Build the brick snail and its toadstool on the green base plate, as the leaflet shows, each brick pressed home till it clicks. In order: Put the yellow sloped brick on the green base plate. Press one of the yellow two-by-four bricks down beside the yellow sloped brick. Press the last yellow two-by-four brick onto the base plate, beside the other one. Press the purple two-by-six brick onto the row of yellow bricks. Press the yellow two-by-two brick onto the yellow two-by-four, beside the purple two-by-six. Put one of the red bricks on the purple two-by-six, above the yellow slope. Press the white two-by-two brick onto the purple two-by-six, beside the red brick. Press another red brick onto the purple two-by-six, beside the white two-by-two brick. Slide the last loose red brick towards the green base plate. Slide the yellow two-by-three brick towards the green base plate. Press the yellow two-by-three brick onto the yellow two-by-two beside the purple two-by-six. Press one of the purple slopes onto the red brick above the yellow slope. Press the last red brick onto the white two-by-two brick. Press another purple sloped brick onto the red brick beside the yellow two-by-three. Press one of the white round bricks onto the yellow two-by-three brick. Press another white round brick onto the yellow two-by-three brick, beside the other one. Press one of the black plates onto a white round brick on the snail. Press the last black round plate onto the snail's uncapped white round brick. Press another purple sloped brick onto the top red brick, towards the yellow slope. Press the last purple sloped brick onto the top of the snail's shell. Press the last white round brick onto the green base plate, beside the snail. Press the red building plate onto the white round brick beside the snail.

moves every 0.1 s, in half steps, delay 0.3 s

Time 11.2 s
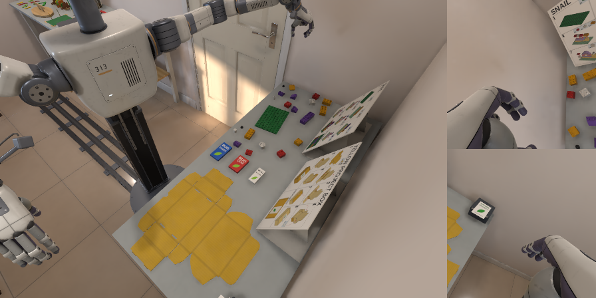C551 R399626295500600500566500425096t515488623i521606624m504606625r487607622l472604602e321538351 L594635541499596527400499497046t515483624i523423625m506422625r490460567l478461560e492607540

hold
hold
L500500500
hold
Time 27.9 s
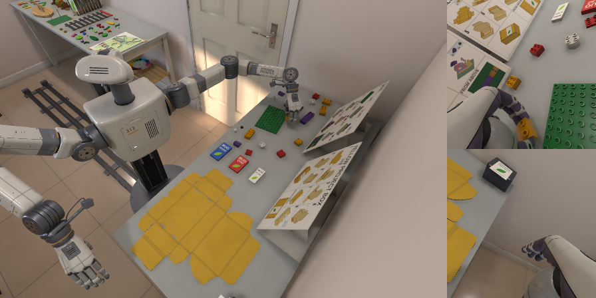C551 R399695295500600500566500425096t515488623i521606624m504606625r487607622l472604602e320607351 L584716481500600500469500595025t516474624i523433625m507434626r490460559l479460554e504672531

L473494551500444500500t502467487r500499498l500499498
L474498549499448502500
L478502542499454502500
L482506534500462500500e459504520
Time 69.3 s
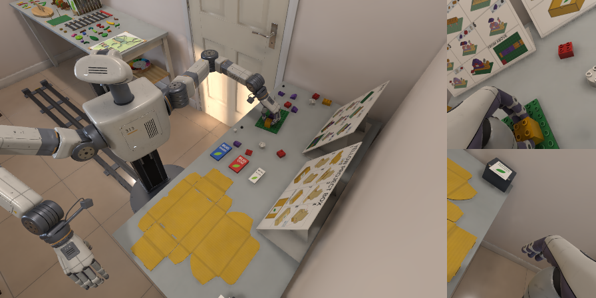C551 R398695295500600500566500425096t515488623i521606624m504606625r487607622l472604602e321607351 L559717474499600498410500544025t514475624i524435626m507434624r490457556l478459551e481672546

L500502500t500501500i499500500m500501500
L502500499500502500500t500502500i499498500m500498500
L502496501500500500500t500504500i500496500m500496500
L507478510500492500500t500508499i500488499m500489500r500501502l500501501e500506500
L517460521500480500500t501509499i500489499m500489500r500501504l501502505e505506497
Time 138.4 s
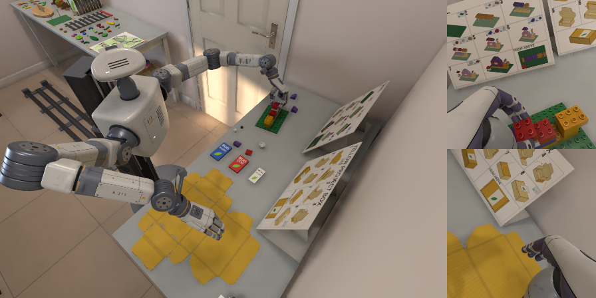C551 R484695326500600500597500477096t515488623i521606624m504606625r487607622l472604602e388607327 L569706492483593468412500548026t515474624i523434625m506433625r490458556l478459552e484674554

L499502502
L498502501
hold
L498502501
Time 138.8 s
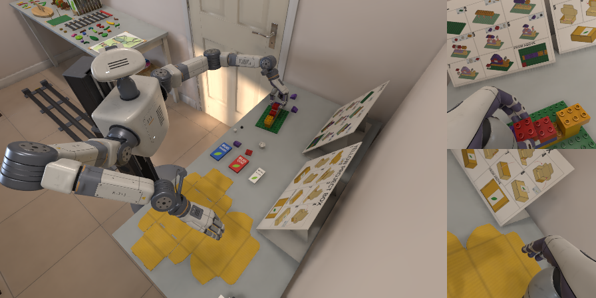C551 R483695326500600500597500477096t515488623i521606624m504606625r487607622l472604602e388607327 L569706492482593468412499547026t515474624i523434625m506434624r490458556l478459552e484674554

L500504500
L500510500
L498524499502500501500
L496536501503500503500
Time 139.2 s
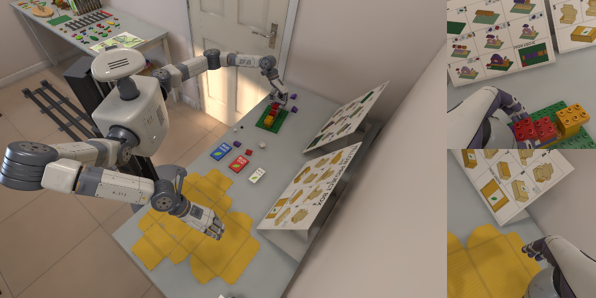C551 R483695326500600500597500477096t515488623i521606624m504606625r487607622l472604602e388607327 L569707492482593468412499547026t515474624i523434625m506434624r490458556l478459552e483674554

L496536501
hold
hold
L500516500501500502500t502476492i498513496m500511496r500499500l500500499
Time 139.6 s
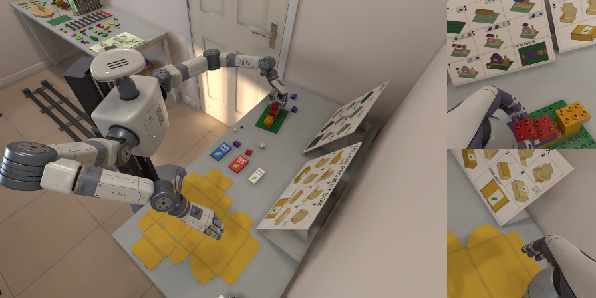C551 R483695326500600500597500477096t515488623i521606624m504606625r487607622l472604602e388606327 L569708492483593468412500547025t516474624i524434625m506433624r490458556l478459552e483675554

L502502499500500500500t500492498i499504499m500504499l500499500
L502500499t500501500i500499500m500499500r500501500l500500501
L501498498500502500500t500503500i500497500m500497500r500501500l500500501
L495482495502510501500t500504500i500495500m500495500
L489466487502522499500t500509500i500489500m500489500r500501502l501502503
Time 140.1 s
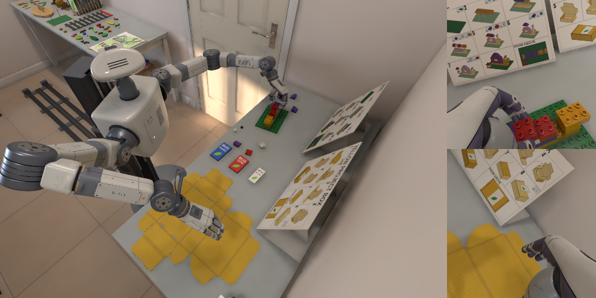C551 R483695326500600500597500477096t515488623i521606624m504606625r487607622l472604602e388607327 L569707492483593468412500547027t516475624i523433625m506433624r490457556l478458551e483675554

L482462476503538497500t500507500i500492500m500492500r500501506l500501503
L473474470505550495500l501502505e523488475
L468486464506560493500m500500501l501501504
L467492464506562493500r500500502l501501504
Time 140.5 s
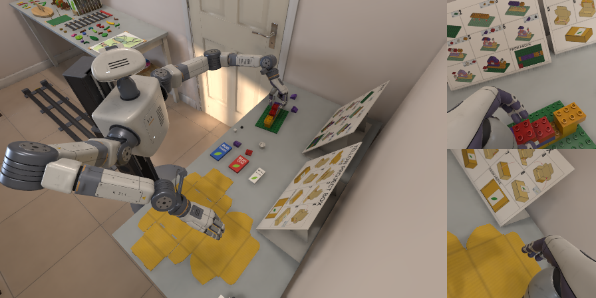C551 R484695326500600500597500477096t515488623i521606624m504606625r487607622l472604602e388607327 L567703491480594471417499556042t516482624i523425625m506425625r490459558l478460553e485674552

L465496463506562493500r500500502
L465498463505564491500t500499500r500500502
L464500465503562490500r500500502
L464504465502562492500r500500502
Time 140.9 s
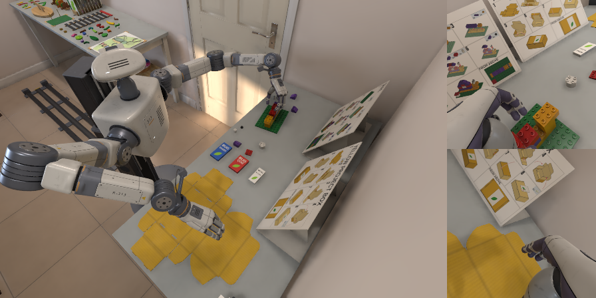C551 R484695326500600500597500477096t515488623i521606624m504606625r487607622l472604602e388607327 L561701484475596485446500584047t515485624i523422625m506423625r490460563l479461558e491673546

L464506465502562492500e522494465
L464506465500564492500
L464506465498562491500
L464508465498562491500
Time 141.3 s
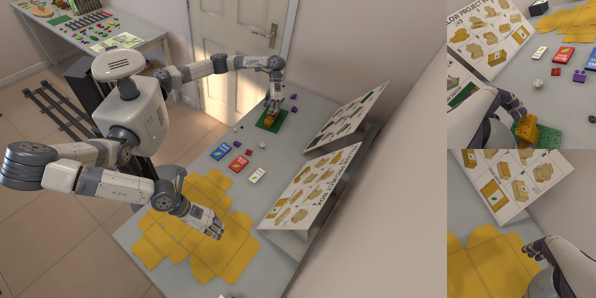C551 R484695326500600500597500477096t515488623i521606624m504606625r487607622l472604602e388607327 L554701478477597497487500599046t516484624i523422625m506423626r490460566l479461559e496673539

L464508467498562491500
L462508466496562493500
L462510466496562493500
L464510467496562493500
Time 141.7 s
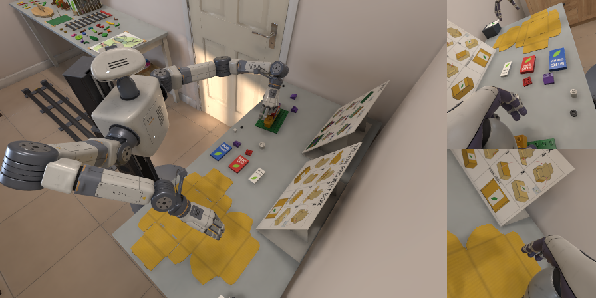C551 R484695326500600500597500477096t515488623i521606624m504606625r487607622l472604602e388606327 L547702471485599505530500595046t516484624i523422625m506423626r490460566l479461559e499674532

L464510467493562494500e514500466
L464510467493562496500e512478472
L465512468493562496500e512470472
L465512469493562496500e509466475
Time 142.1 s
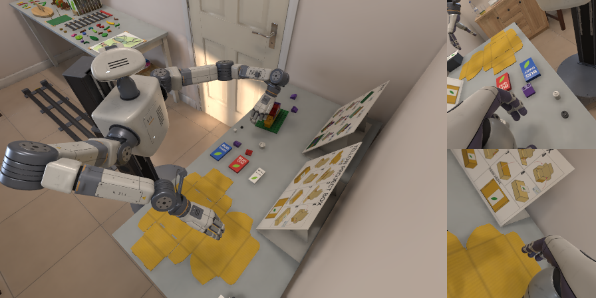C551 R484695326500600500597500477096t515488623i521606624m504606625r487607622l472604602e388606327 L539704464493600507568499573046t516484624i523422625m506423626r490460566l479461559e502675525

L463514469491562495500e511468474
L465512469490562497500e509468469
L465514469490562499500e510466465
L465514468492562500500e509462461
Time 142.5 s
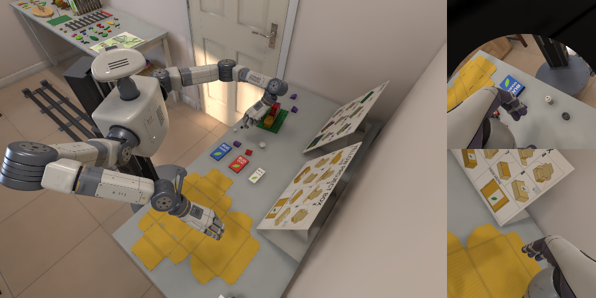C551 R484695326500600500597500477096t515488623i521606624m504606625r487607622l472604602e388607327 L532707458499600503593500537046t516484624i523422625m506423626r490460566l479461559e504668519

L465516468491560502500e507462458
L465518469491562502500e504470462
L469518471491560504500e503470459
L471516471491556504500e505482458
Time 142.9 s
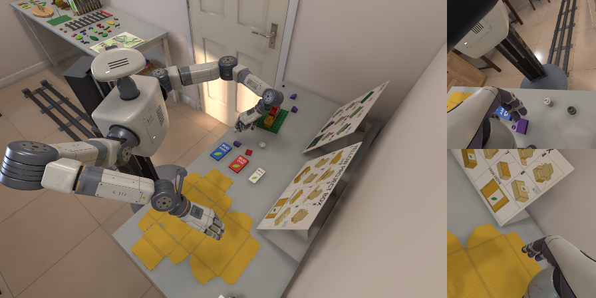C551 R484695326500600500597500477096t515488623i521606624m504606625r487607622l472604602e388606327 L525709451500600497600500494046t516484624i523422625m506423626r490460566l479461559e506661512

L474516474493548504500e503492466
L477518479495540503500
L485522486498530501500
L490522491498518501500
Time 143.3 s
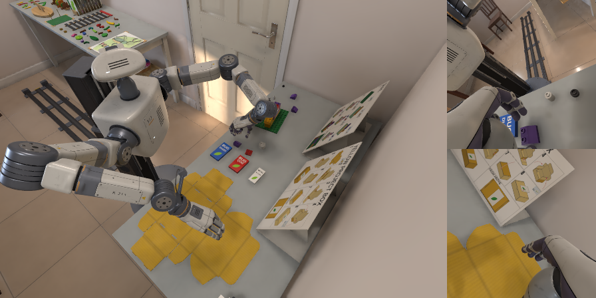C551 R484695326500600500597500477096t515488623i521606624m504606625r487607622l472604602e388606327 L519713445496600492589500455046t516484624i523422625m506423626r490460566l479461559e507657504

L495516496
hold
L500502500500500500500
L500500500
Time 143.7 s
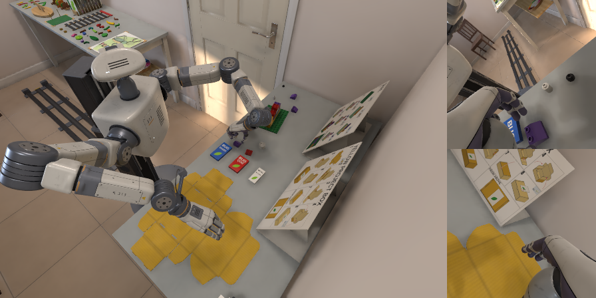C551 R484695326500600500597500477096t515488623i521606624m504606625r487607622l472604602e388606327 L516717442493599491579500439046t516484624i523422625m506423626r490460566l479461559e507659501

hold
L502510501t499496501i500504501m500505500
L502528501
L502538501t500496500i500505500m500506500
L500530500t500495500i500507500m500506500
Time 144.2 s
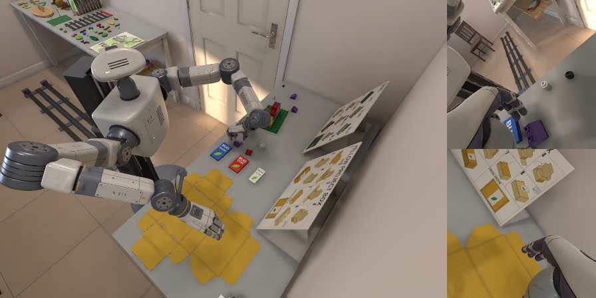C551 R484695326500600500597500477096t515488623i521606624m504606625r487607622l472604602e388606327 L516718442493599491579500439044t515483624i523423625m506424626r490460566l479461559e507660501

L500514500t500495500i500507500m500506500
L500506500t500496500i500506500m500506500
L500502500t500499500i500507500m500503500
Lt500500499i500507499m500500499
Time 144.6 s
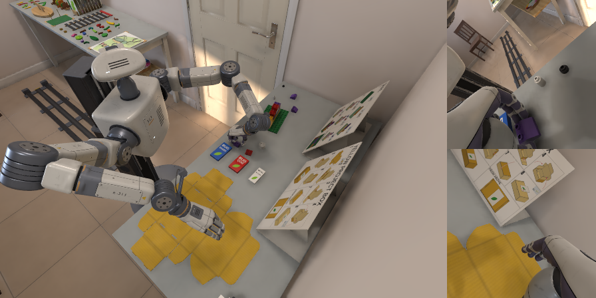C551 R484695326500600500597500477096t515488623i521606624m504606625r487607622l472604602e388607327 L516724442492599491579500439031t515477625i523431626m506432626r490460566l479461559e508663501

Lt501491498i500505498m500504498
Lt502477494i499509497m499510496r500500497l500499498
L503492503500494500500t504466488i498514495m499515494l501500497
L509476507500484500500t504465487i498516494m499516493r500500497l501499497
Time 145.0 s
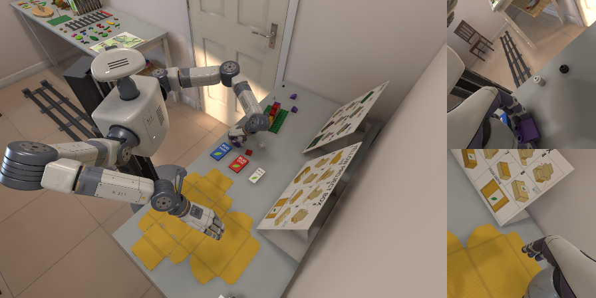C551 R484695326500600500597500477096t515488623i521606624m504606625r487607622l472604602e388606327 L516724442492599491579500439028t515477624i524435625m506434625r490460566l479461559e508663501

L517466515500470500500r500500497l501499498e497482524
L523466521500456500500i497517494r500500497l501500498e494478538
L528472526500444500500r500500497l500500498
L530478527500440500500r500500497l500500498
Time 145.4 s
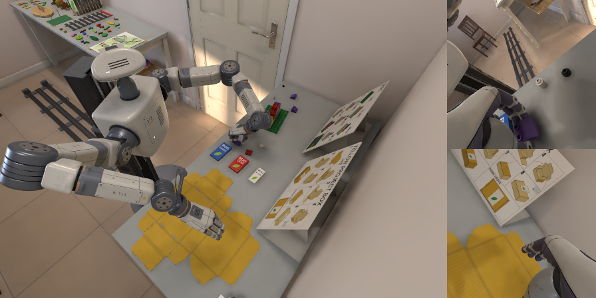C551 R484695326500600500597500477096t515488623i521606624m504606625r487607622l472604602e388606327 L517720443493599490585500448025t515475624i524435625m506434625r490460562l479460556e507662504

L530478527500438500500
L532480528500438500500r500499497l500499498e487492553
L532482528500438500500e482490557
L530484527500438500500e483490553
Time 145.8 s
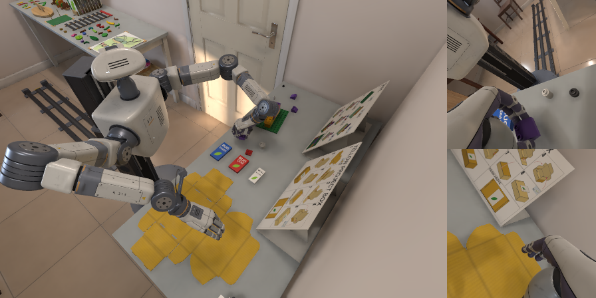C551 R484695326500600500597500477096t515488623i521606624m504606625r487607622l472604602e388606327 L523715449498599489599500486025t515475624i523434625m506434625r490460559l479460554e506660513

L530484527500438500500r500499499l500499499
L530484527500440500500
L530486527498440499500
L532486528499438498500r499499499l500500499
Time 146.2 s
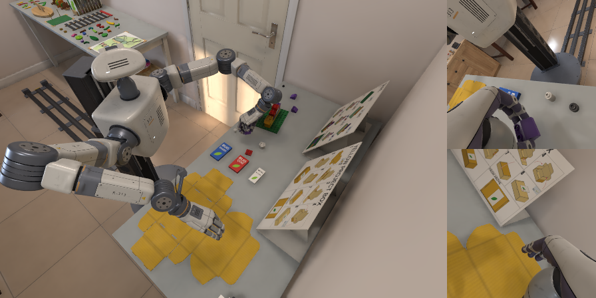C551 R484695326500600500597500477096t515488623i521606624m504606625r487607622l472604602e388607327 L530711454503599489595500530025t515475624i523434625m506434625r490459557l478459552e502658524

L532488528501438498500e473490551
L530488527500438500500e472488548
L530488527500438500500e470490548
L532488528500438500500t503467488r500499500e471492544
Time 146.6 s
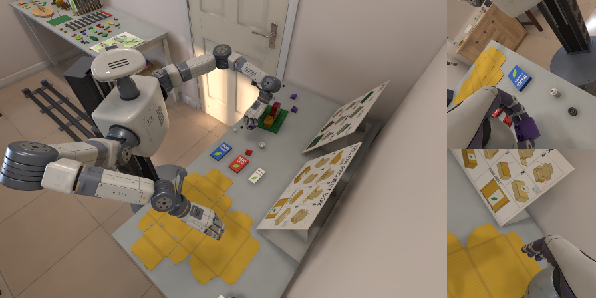C551 R484695326500600500597500477096t515488623i521606624m504606625r487607622l472604602e388606327 L537708460508599492570500571025t515475624i523434625m506434625r490458556l478458551e497658535

L532488528500440500500e470490541
L530490527500440500500e471490538
L530490525500438500500e472486534
L530490525500438500500
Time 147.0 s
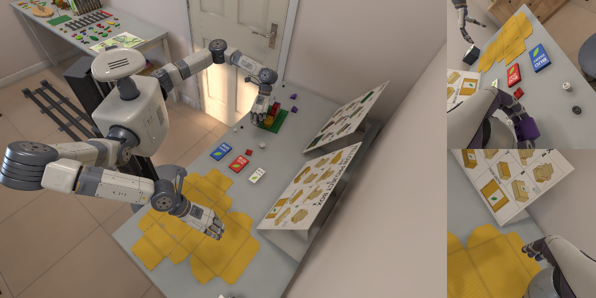C551 R484695326500600500597500477096t515488623i521606624m504606625r487607622l472604602e388607327 L543706465510599496539500592026t515475624i523434625m506434625r490457556l478458551e492656544

L532490526500438500500
L532492528500438500500
L532492526500438500500
L532490526501438498500e479476515
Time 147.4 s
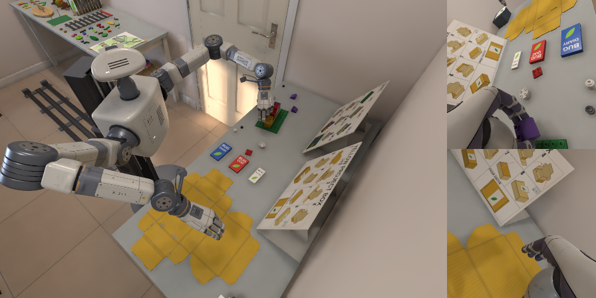C551 R484695326500600500597500477096t515488623i521606624m504606625r487607622l472604602e388607327 L549704471511599501496500600026t515475624i523434625m506434625r490457556l478458551e486653550

L532492526501438498500e486472506
L532492528500438500500e489472503
L532494528500438500500e492472498
L530496525500442500500
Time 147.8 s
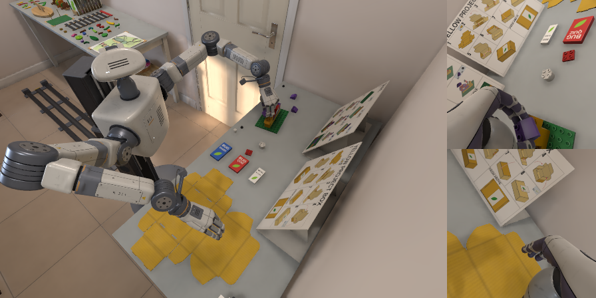C551 R484695326500600500597500477096t515488623i521606624m504606625r487607622l472604602e388607327 L556703477510599505455500589026t515475624i523434625m506434625r490457556l478458551e483649552

L528498520500448500500
L524500517500454500500
L517506515500464500500e506500493
L511512511500476500500e507510498
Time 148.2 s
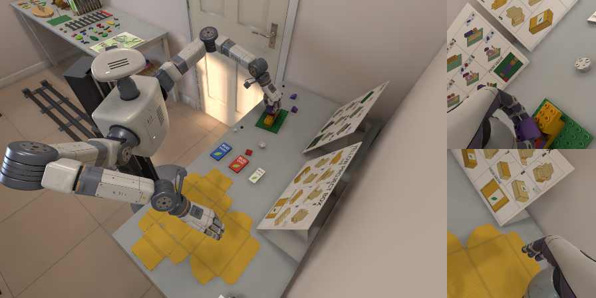C551 R483695326500600500597500477096t515488623i521606624m504606625r487607622l472604602e388607327 L562702482507599509423500564025t515475624i523434625m506434625r490457556l478458551e482644551

L507514506500486500500e507512498
L503512503
L500508500t502467488m500517493
hold
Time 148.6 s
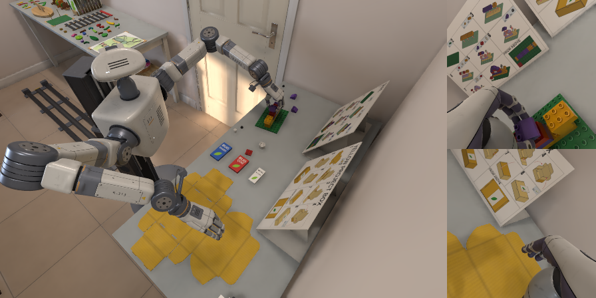C551 R484695326500600500597500477096t515488623i521606624m504606625r487607622l472604602e388606327 L565704484505599510412500548025t515475624i523434625m506434625r490457556l478458551e483645550

hold
hold
L504506501503496497500
L508512502505494495500
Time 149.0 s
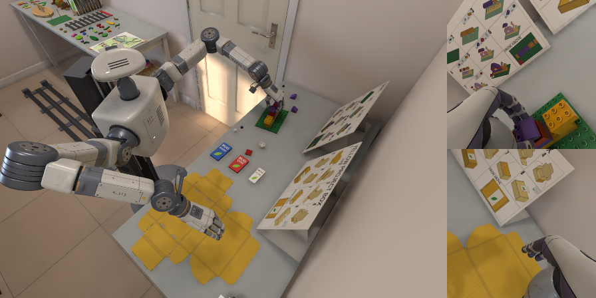C551 R484695326500600500597500477096t515488623i521606624m504606625r487607622l472604602e388607327 L564705484505599510412500548025t514475624i523435625m507434625r490457556l478458551e483645550

L506514502505496497500
L501512502502498499500
hold
L499504504
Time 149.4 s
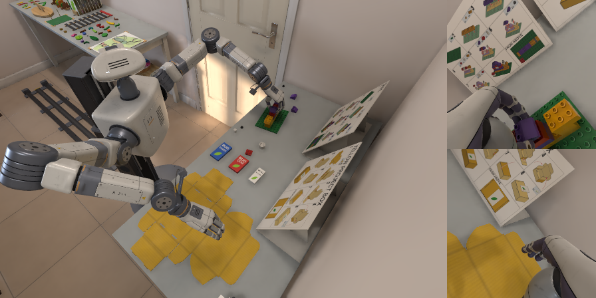C551 R484695326500600500597500477096t515488623i521606624m504606625r487607622l472604602e388607327 L565706485507599513411501546025t514475624i523435625m507434625r490457556l478458551e484645550

L499504502
L498504501
L498504501
hold
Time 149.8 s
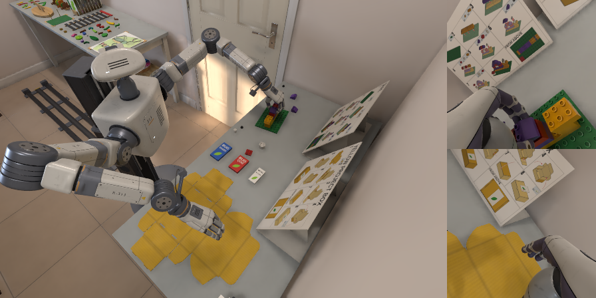C551 R483695326500600500597500477096t515488623i521606624m504606625r487607622l472604602e388607327 L565707485508599513411501546025t514475624i523435625m507434625r490457556l478458551e484646550

L499506502t505467488i498516495m498518492
L500510500
L499524504501500502500
L496538505503500505500
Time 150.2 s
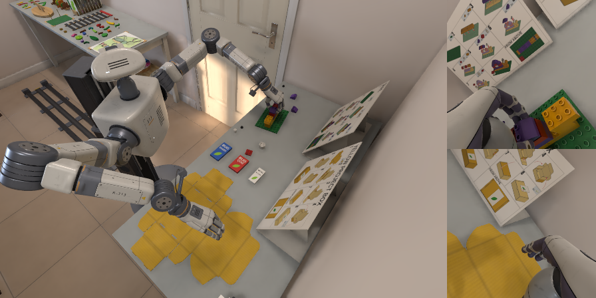C551 R483695326500600500597500477096t515488623i521606624m504606625r487607622l472604602e388607327 L565707485508599513411501546025t514475624i523435625m506434625r490457556l478458551e484646550

L496538505
L496534505i498517494m500516493
hold
hold
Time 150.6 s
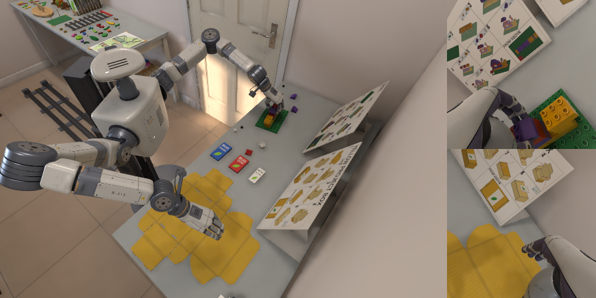C551 R483695326500600500597500477096t515488623i521606624m504606625r487607622l472604602e388606327 L565708485508599513411501546025t513475624i523435625m505434625r490457556l478458551e484646550

L499516504499500502500t502483496i499509498m500509498
L501502502t500499500i500500501m500500501
L504500501t500502500i500498500m500498500
L504500501t500504500i500496500m500496500
L500492500t500506499i500492499m500492499r500501502l500501501
L500480500t501505500m501494500r500500504l501502505e496488501
